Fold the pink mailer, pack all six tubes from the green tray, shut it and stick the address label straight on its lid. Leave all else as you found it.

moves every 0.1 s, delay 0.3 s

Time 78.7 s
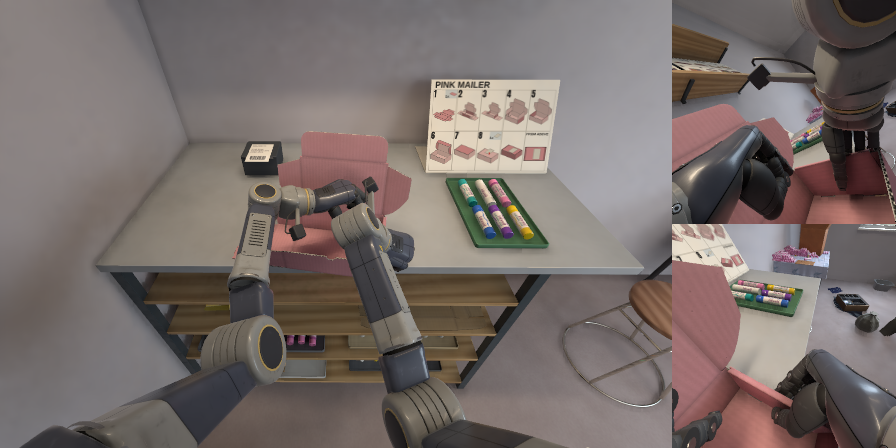C543 R532638374488584552599515499008t512524624i521547624m504547625r487551621l472550610e532624279 L519620385563575521430566475000t522456581i517453624m506456575r490460566l477461560e469609296 E500542

L510509497
L504509498
L500509498
L499508499
L498508499
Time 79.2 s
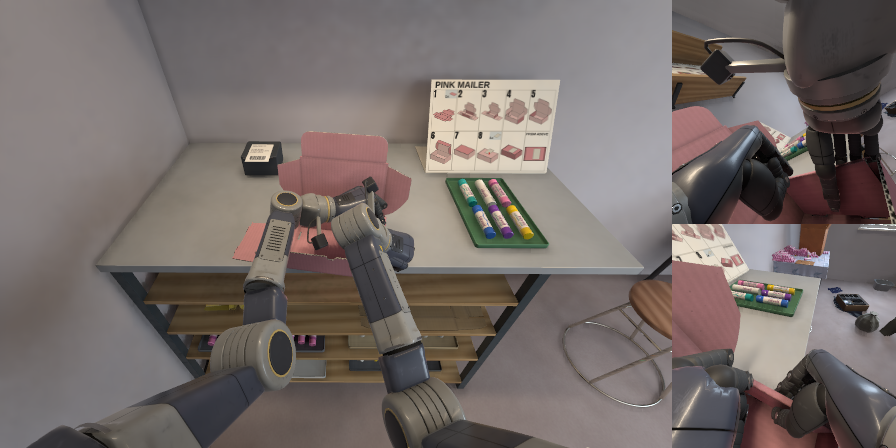C543 R532638374488584552599515499008t512524624i521547624m504547625r487551621l472550610e532624279 L528624384564574521430567477000t521456581i517453624m506456575r490460566l477461560e473609294 E500542

L498510499i500499500
L500510499
Li500499500
L502509499i500501500
hold
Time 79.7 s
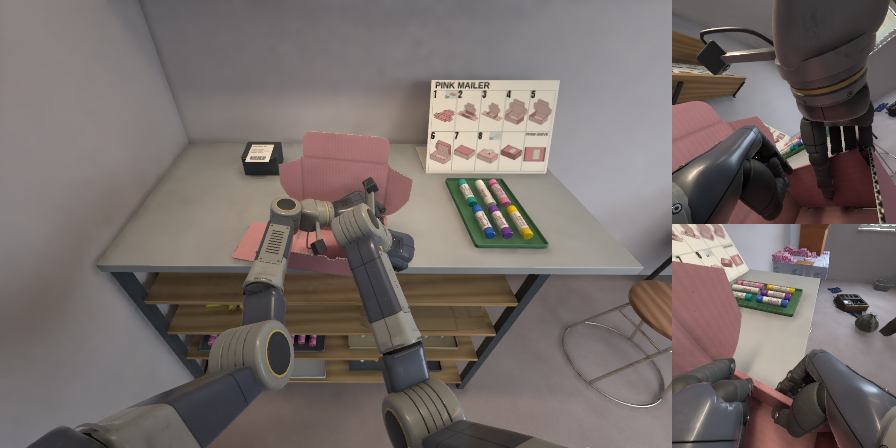C543 R532638374488584552599515499008t512525624i521547625m504547625r487551621l472550610e532624280 L528627385564573522430568477000t521456581i517451625m506456575r490460566l477461560e472610295 E500542

Li500501500
hold
Rl500499499 L501510499i500503499
Rt500504499 L501512499i500504499
Rt501503500 L500514500i500505498
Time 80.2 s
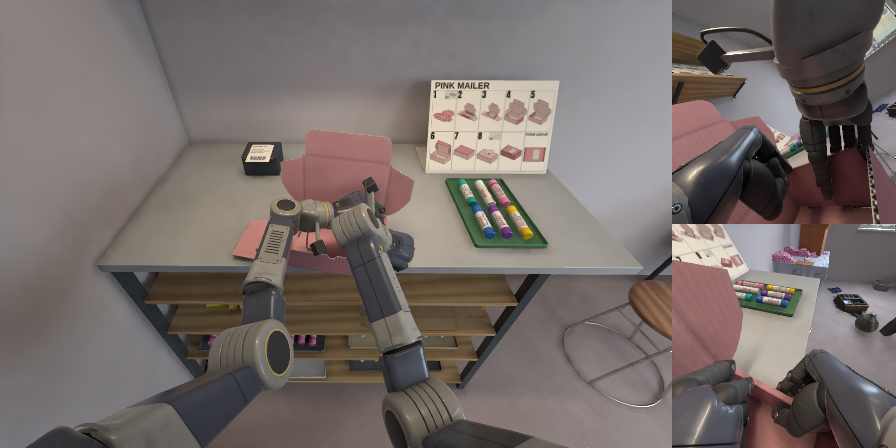C543 R532638374488584552599515499007t512525624i522547625m504547625r487551621l472550610e532624280 L528627385565573522431568477000t521456581i517449625m506456575r490460566l477461560e472610295 E500542

L500516500i501507498
Rt500504499l500501500 L501516500
Rt501503499 L504516499i501508497
L505515499498499503500i501510497
L502515500i501510497
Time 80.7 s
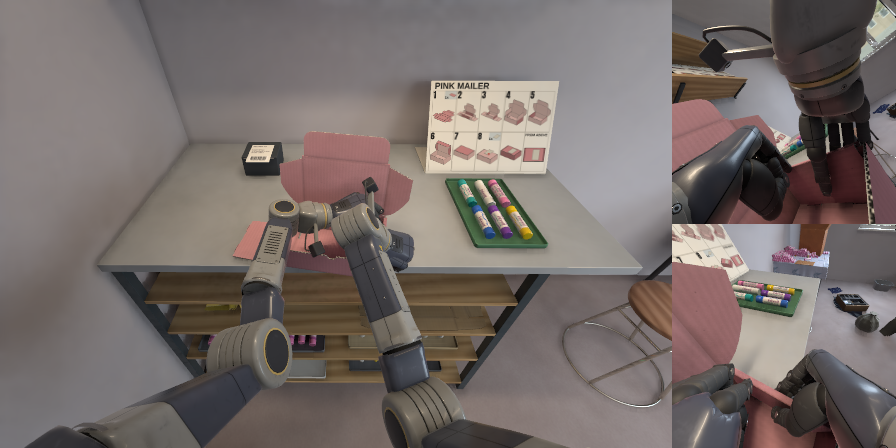C543 R532638375488584552599515499008t513525624i522548625m504547626r487551621l473549609e532624281 L527628385565572522431569478000t521456581i516448626m506456575r490460566l477461560e472610296 E500542

Rt500504499i499497499l500501500 L500515501i502513496
L502514500i502512496
Rt500503500 L504514500i502512496
L505515499i502513495
Rl500501501
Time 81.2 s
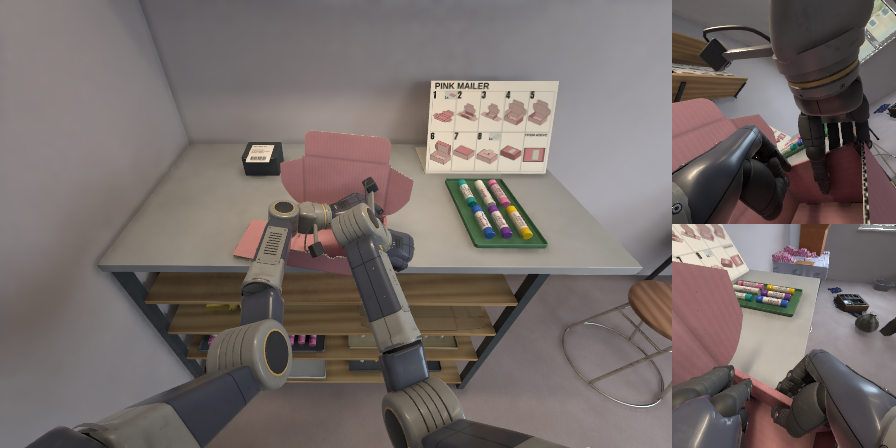C543 R532638375488584552599515499008t513525624i521548625m504547626r487551621l473550609e532624281 L527628385565572522431569477000t521456581i516446626m506456575r490460566l477461560e471610296 E500542

Li503516494
Li503517493
Rl500499500 Li503518493
R500500500t500501500i500499500m500499500 L503512499
R499500500500501501500t500501500i500501500m500500501l500501500 L503504498i503518493
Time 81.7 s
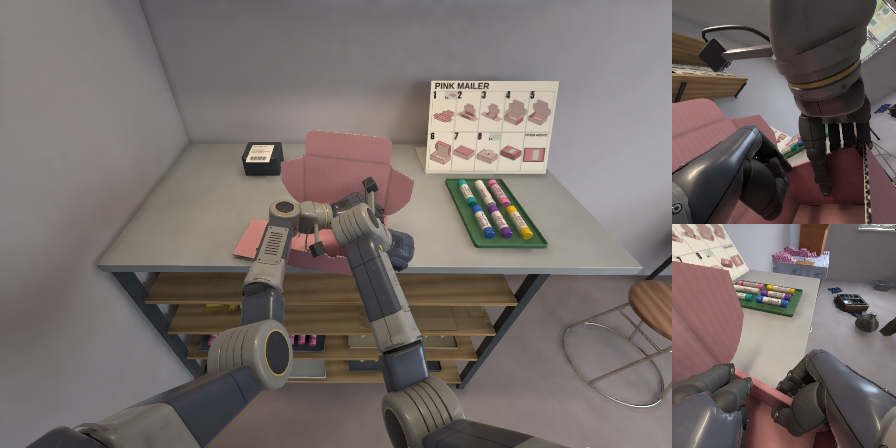C543 R532638375488584552599515499008t513525624i521548625m504547626r487551621l473552610e532624281 L527628385565572523431569477000t521456581i517447626m506456575r490460566l477461560e472610296 E500542

R498500500t500498500m500502500r500502500l500502500 L504496495i499516493
R497499500500501500500t500497500i500504501m500503500r500503500l500504500 L503489495i500515493
R496499500t500496500i500506501m500504499r500505500l500505500 L491486497497499502500i501512494
R496499499500501500500t501494500i501517502m500512500r500512500l500509500 L473485499493497502500i498505497
R497499499500502500500t502494500i501526499m500515500r500510500l500516500 L459488499490495503500i498496501
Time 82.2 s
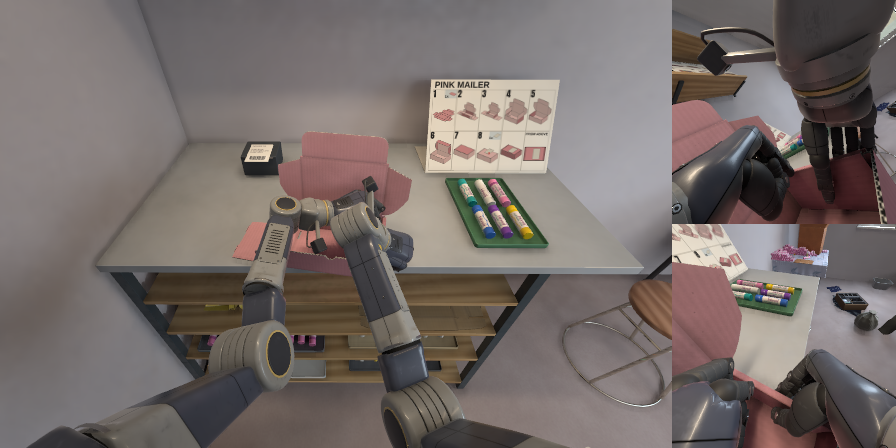C543 R531638374488584552599516498010t512523624i521547624m504548626r487552621l473552609e531624279 L527626384564574522430567476000t520457580i521458622m506456575r490460566l477461560e472610294 E500542

R497499499t502498500i500520499m500513500r500511501 L454491500488494504500i499494503
R498499499500501500500t501503500i500510499m500510500r500507501l500509500 L452493500487494504500i498491504
R498499499500501500500t501506500i500500501 L451492500487494504500i499494503e484493510
R498500499500501500500t501507500 L462494500490496504500
L483497499495498502500
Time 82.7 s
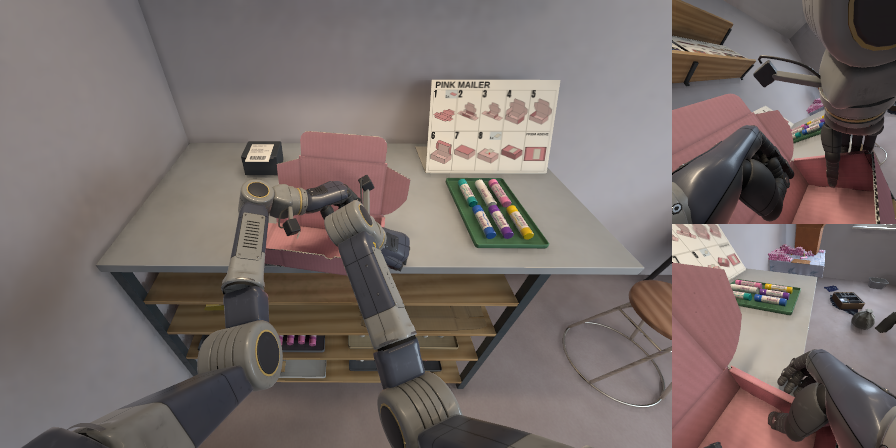C543 R530637374489584552599515495035t514517624i521570625m504565626r487566621l473569610e530623280 L509620384558580514429558460000t521456581i518457623m506456575r490460566l477461560e468611295 E500542

hold
hold
hold
hold
L500499499
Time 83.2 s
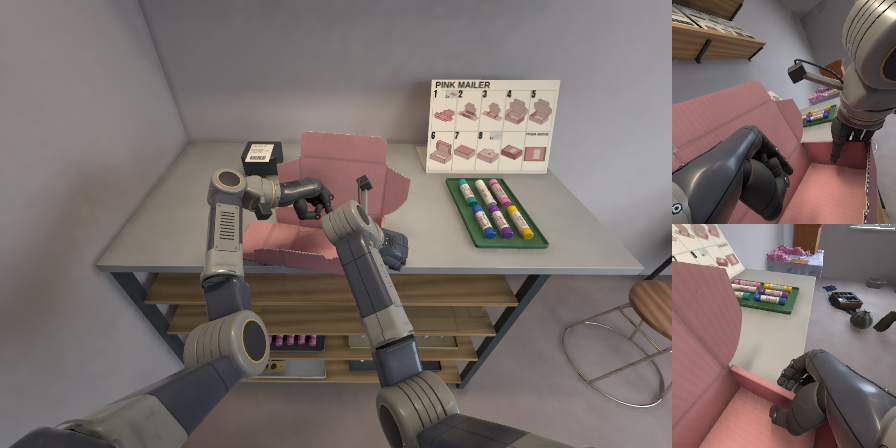C543 R529637374490585552599515494029t515525624i521568626m504569626r487569622l473571610e530622281 L496619384555584507430550449000t521456581i517452624m506456575r490460566l477461560e463609297 E500542

R501499499
hold
L501499499
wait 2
L500499499
Lt500500508i499491503m500500504r500500501
Lt498508529i499472505m499498520r500502513l501502505
Lt496533542i501456502m498478541r499493537l501499526
Lt495551534i503458499m498445545r497456553l497475546
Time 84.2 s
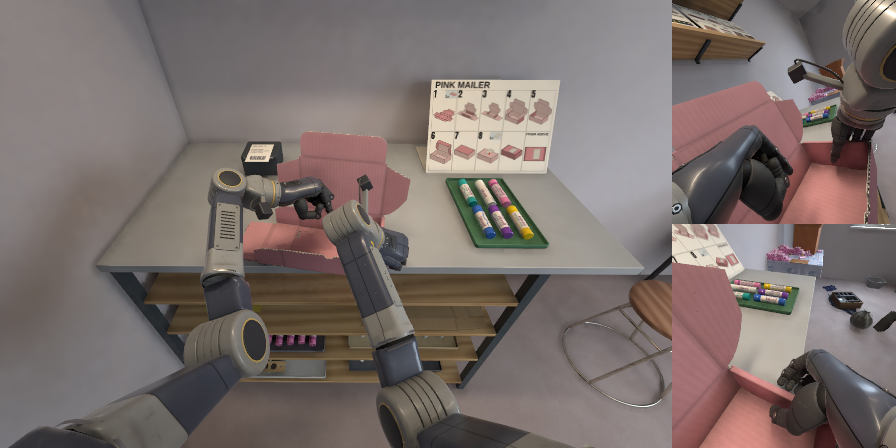C543 R529637374490585552599515494029t515525624i521568626m504569626r487569622l473571610e530622281 L496619384554584507430550449000t521456581i517452625m506456575r490460566l477461560e463609298 E500542

Lt497546515i505468495m499447529r498439542l492442538
Lt498529500m500460509r499447518l492438516
Lm500482500r500469500l498463499
Lr500486498l501485495
hold
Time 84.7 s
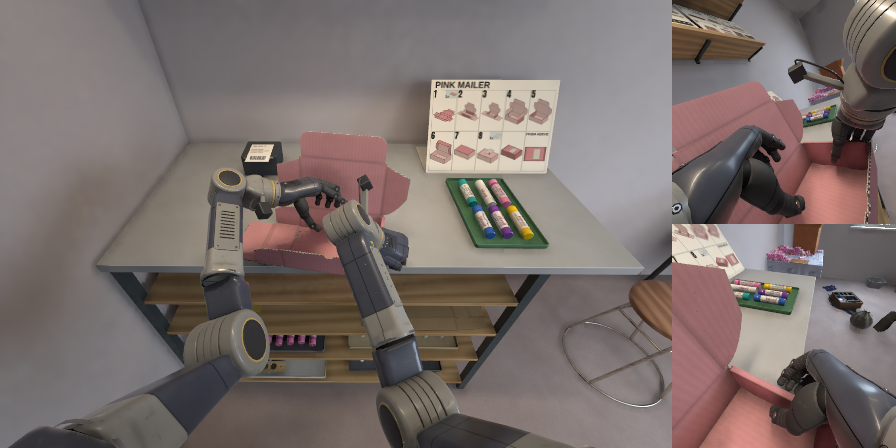C543 R529637374490585552599515494029t515525624i521568626m504569626r487569622l473571610e530622281 L496619384554584507430550449079t516501625i519401626m504412626r488425622l473439607e463609298 E500542

Ll501496498
R501499499 Ll500496498
hold
hold
hold
hold
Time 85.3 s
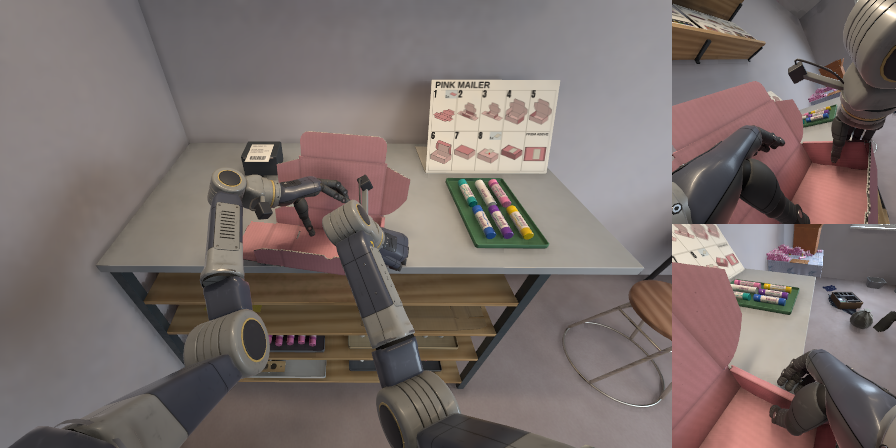C543 R529637374490585552599515494029t515525624i521568626m504569626r487569622l473571610e530622281 L496619384554584507430550449096t515512623i521399626m504394626r488393622l472396602e463609298 E500542

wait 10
R500490499
R500481499
R500478499
R500478499
R500478499
R501480498
R501487499
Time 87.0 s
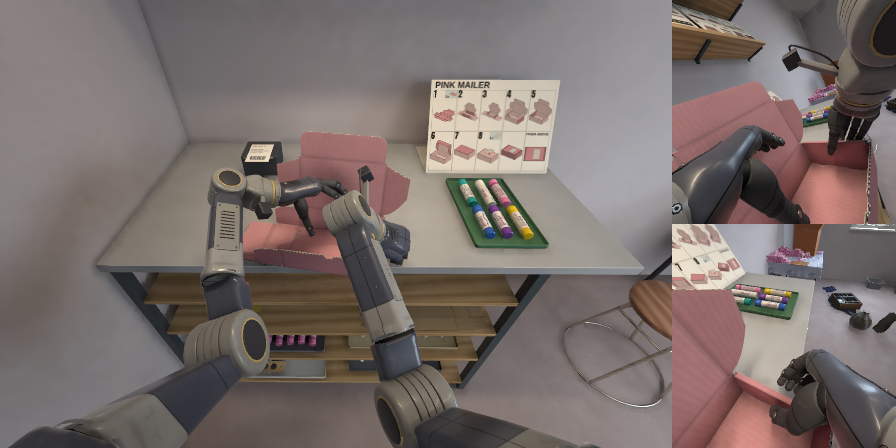C543 R529631374490585552599515494029t515525624i521568626m504569626r487569622l473571610e529620283 L496619384554584507430550449096t515512623i521399626m504394626r488393622l472395602e463609298 E500542

hold
R500499499
hold
hold
hold
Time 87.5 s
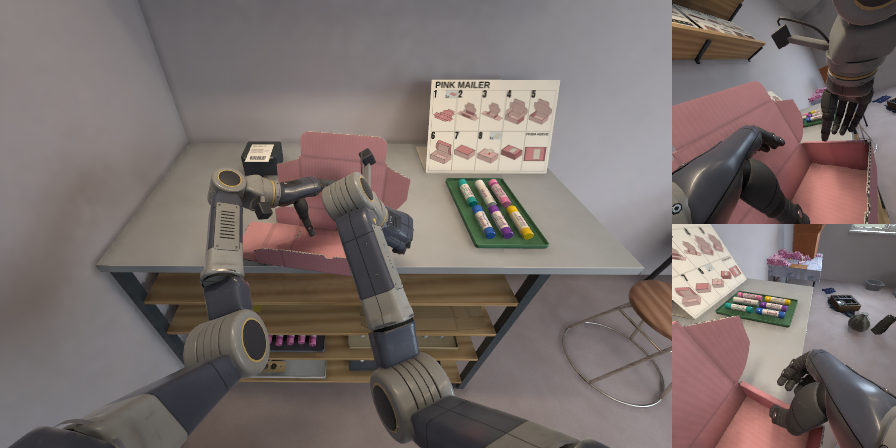C543 R529623374490585552599515494029t515525624i521568626m504569626r487569622l473571610e528618285 L496619384554584507430550449096t515512623i521399626m504394626r488393622l472395602e463609297 E500542

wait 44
R498499500499493498500t500505500i500494500m500494500r500495500l500495500 L490498497495495502500
R495498502497485496500 L480497496489490504500
R494498502497482495500t500505500i500494500m500494500r500494500l500495500 L476496495488488505500
R494498502497482495500t500504500i500495500m500495500r500495500l500495500 L476497495488487505500
R494498502497482495500t500504500r500496500 L476497495487487505500
R494498502497482495500t500501500m500499500 L477497496487488505500
R494499502497483495500t500506499i499496499m500497499 L477496496487488505500
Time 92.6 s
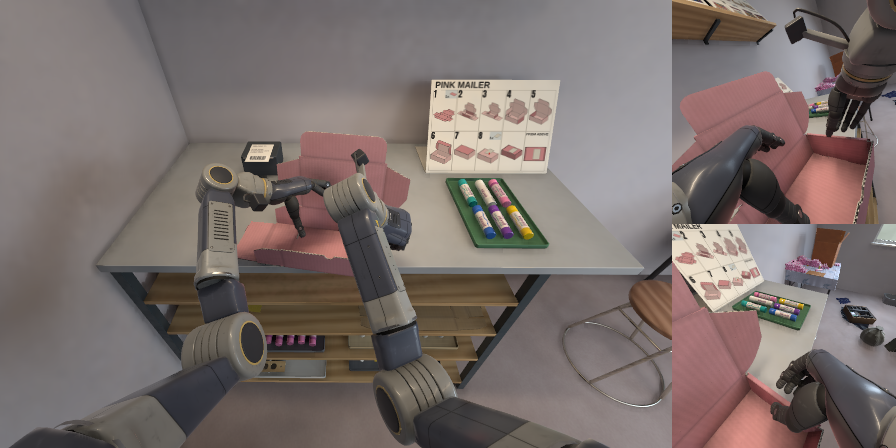C543 R527623375485587547599510512019t515529624i521563626m504563626r487564622l473566610e529619285 L489618383550587503435539435096t515512623i521399626m504394626r488393622l472395602e461610297 E500542

R494499502497483495500t500502500i500500499m500499500 L476497496487488505500
R494498502497482495500i500501500 L476497496488488505500
R494497502496482495500m500501500 L475497497488488505500
R494498502497483495500 L469499504489488506500
R494498503497483495500 L463501511490487507500
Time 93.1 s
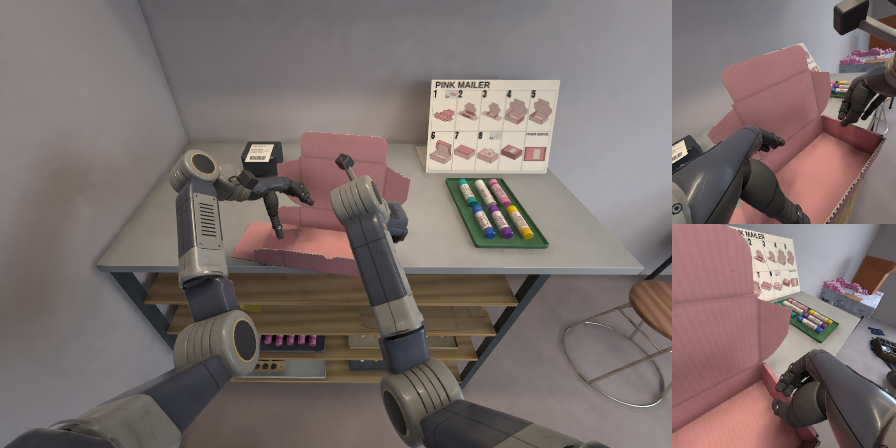C543 R523622376480591536590503544008t516535624i521557625m504559625r487560622l473562610e532620285 L475617381542590491451515414096t515512623i521399626m504394626r488393622l472395602e458610298 E500542

R494498503497482495500 L458502517492487509500
R493498502497482496500 L459504520495488510500
R493498502497483496500 L472506518499495513500
R494498502497483495500 L488508515503502515500
R494498502497482495500 L500508512506506516500
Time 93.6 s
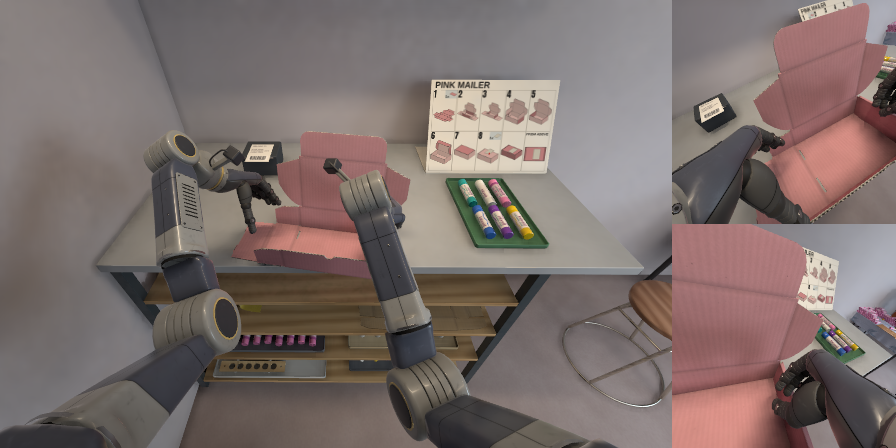C543 R520622377480595522570498572011t515534624i521560626m504560625r487560622l473562610e534619286 L456617384535592482473492404096t515512623i521399626m504394626r488393622l472395602e451603303 E500542

R494498502496482495500 L505508510507507516500
R494499502497483495500 L506509510507508516500
R493500502498483496500 L505511510507508515500
R494506501498482496500 L504519507506507512500
R496511501499482496500 L504527504504505509500
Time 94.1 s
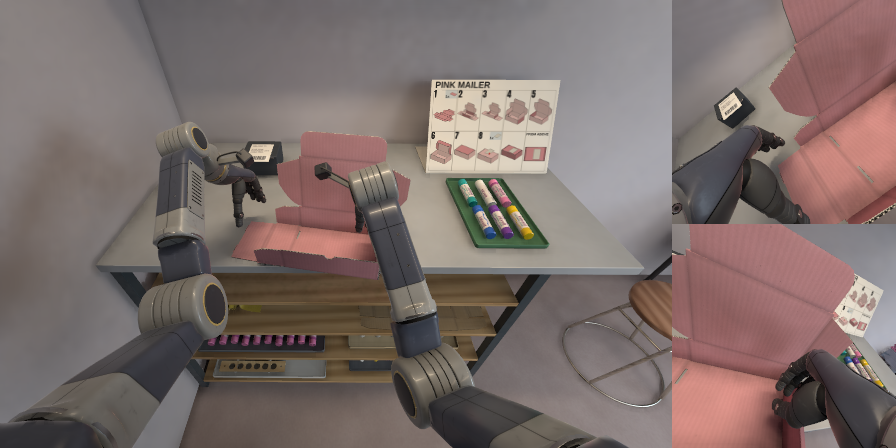C543 R516621379484598509541499591011t515534624i521560626m504560625r487560622l473562610e536617290 L448622393508599487474489404096t515512623i521399626m504394626r488393622l472395602e448598305 E500542

R497515501500482497500 L503531502
R497517500500482497500 L502530500
R497517500501482496500 L501522498501500500500
R496516500501482496500 L501514498
R496516500500482497500 L501509497
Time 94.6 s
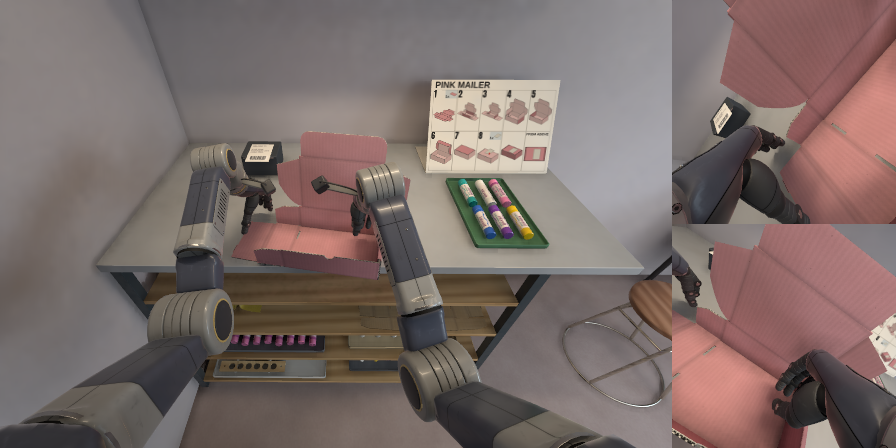C543 R513626380490599502508499600011t515534624i521560626m504560625r487560622l473562610e539617290 L449634398487599495466491406096t515512623i521399626m504394626r488393622l472395602e450603303 E500542

R497516501500482497500 L502506495
R497517500501482497500 L502502493
R497515500501483497500 L502501491i500495498
R499509500500490498500 L501501489499498500500i500494498
L499500487499496500500i500494498
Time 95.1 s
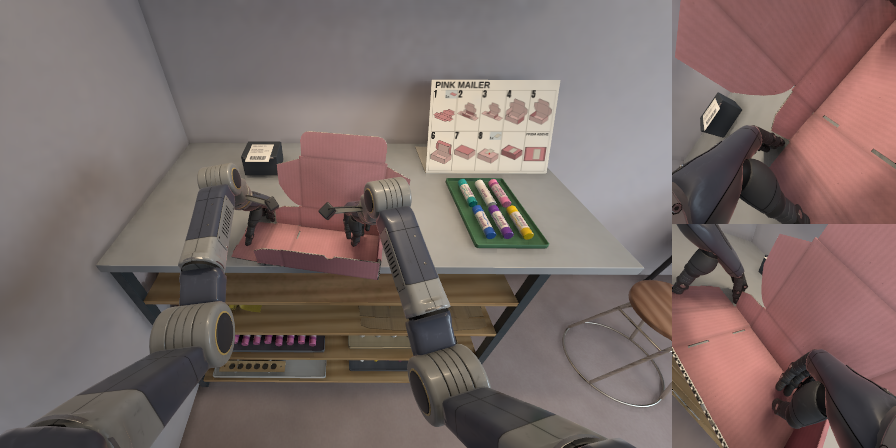C543 R511635380497600500473500596011t515534624i521560626m504560625r487560622l473562610e542619290 L449643397487599496466492406096t515512623i521399626m504394625r488393622l472395602e450607300 E500542

R500499499 L498500485499494500500i500494498
L498501484499492500500i500498499
L498501483499492500500i500501500m500502500e507510491
L498500484499493500500m500503500
L498500487499494501500i500502501
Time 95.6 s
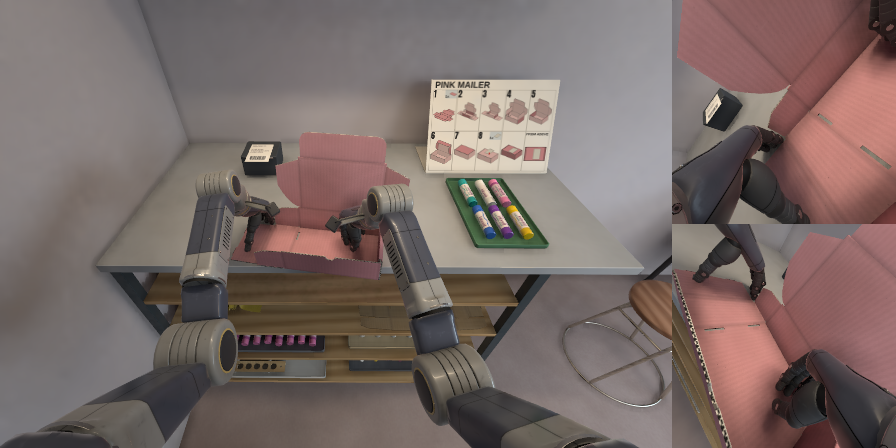C543 R510640381500600500458501591011t515534624i521560626m504560625r487560622l473562610e543619290 L449643392488599496471493404096t515512623i521393624m504392625r488393622l472395602e451613296 E500542

L499500489499496501500i500502501
L500500492499497500500i500503501
L499500495499498500500
L498498499499499500500m500501501
L497494501i500502501
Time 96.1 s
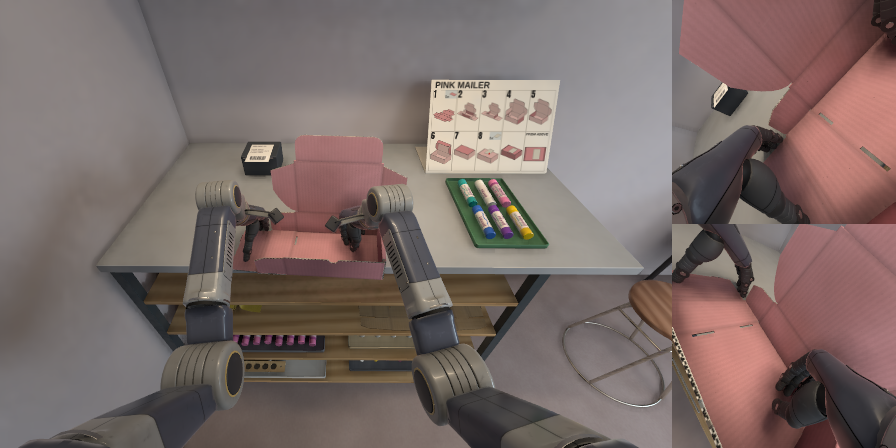C543 R510640381500600500458500591011t515534624i521560626m504560625r487560622l473562610e543619290 L449643385488599495483493402096t515512623i521392623m504394625r488393622l472395602e454619291 E500542

L496485501
L496477499i500499500m500499500
L497471496
R500499498501499500500 L497469494500500499500
R500503499501496500500 L498474493499498495500
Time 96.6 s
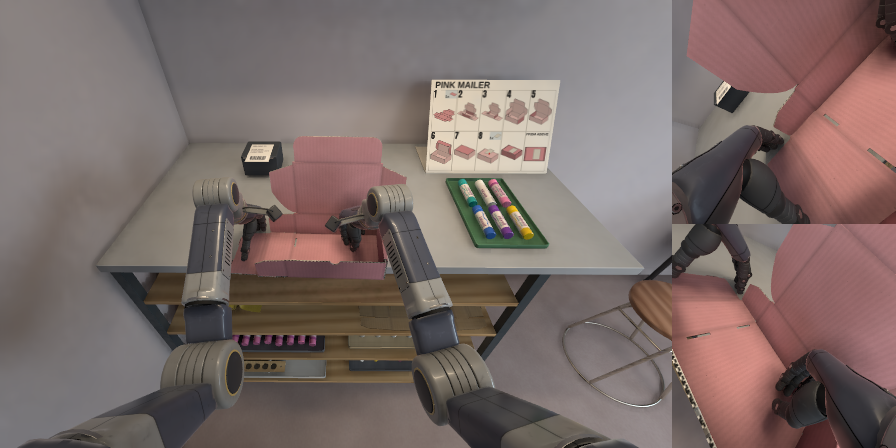C543 R510640381500600500458500591011t515534624i521560626m504560625r487560622l473562610e543619290 L447640384489599493485492401096t515512623i521395625m504395626r488393622l472395602e454617292 E500542

R501506500500493500500 L499479494498495491500
R501507500500492500500 L499485495497493487500
R501508500500491500500 L499488495497493485500
R500508500500491500500 L500491493497492485500
R501509499500492500500t499500500 L500491494497492485500
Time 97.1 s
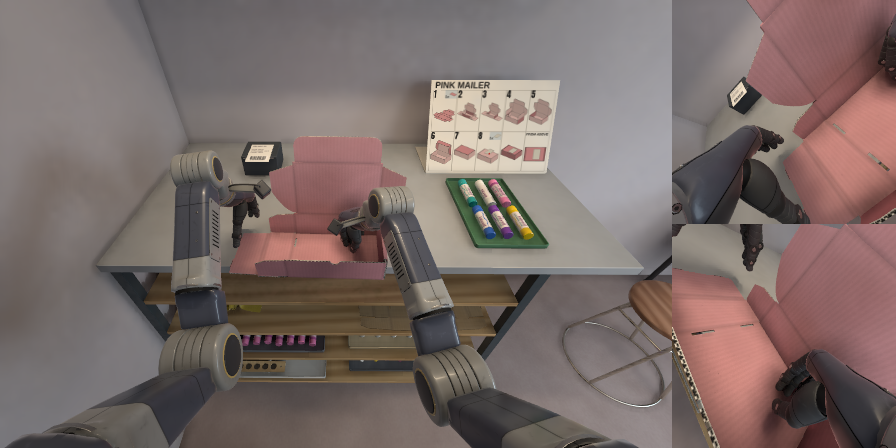C543 R510642381500600500453500588011t515534624i521560626m504560625r487560622l473562610e544619290 L446626382496600492488491401096t515512623i521394624m504394626r488393622l472395602e453613296 E500542

R501510499499495500500 L500491495497492484500
L500493496497493485500
Rt497501500 L500496498498496491500
hold
hold
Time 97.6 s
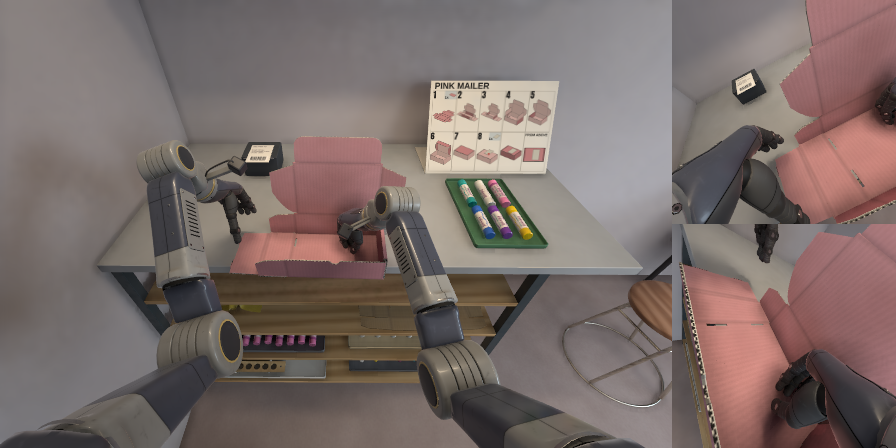C543 R510643382500600501441499581011t517534624i521560626m504560625r487560622l473562610e545618292 L447620379527596488500488401096t515512623i521394624m504394626r488393622l472395602e453611299 E500542

R501510498500500500500t496501500
hold
hold
R502510499t496502499
hold
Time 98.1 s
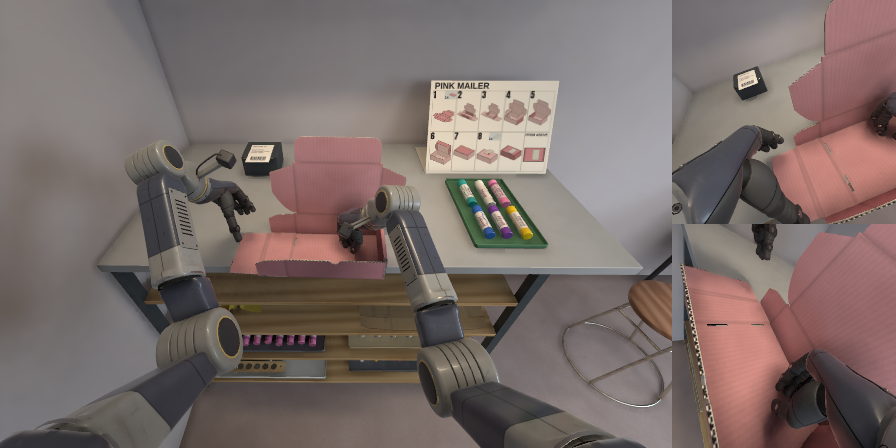C543 R510643382500600500441500580011t516534625i521559625m504560625r487560622l473562610e545618293 L447619379535593488502486401096t515512623i521394624m504394626r488393622l472395602e452610299 E500542

L501500501
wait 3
Lt501508497
Rt495503500 Lt501515494
hold
hold
Rt495503499
